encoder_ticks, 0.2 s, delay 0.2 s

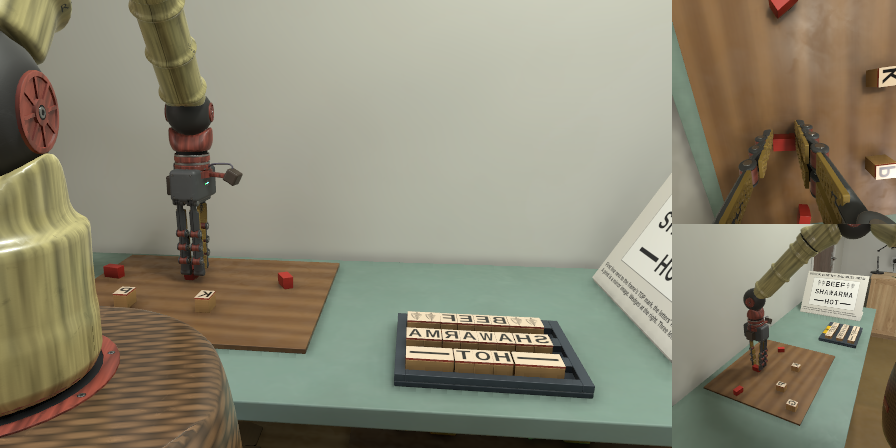R joints 8 39 27 70 0 45 -77, 710 -91 42, -1 0 -100, -94 35 1, 32. Torso joints 231. Base. Camera -392 -195 386, 96 -14 -25, -14 -99 0
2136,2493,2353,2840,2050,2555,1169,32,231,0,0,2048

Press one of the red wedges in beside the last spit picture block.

2135,2492,2352,2840,2049,2556,1170,23,231,0,0,2048
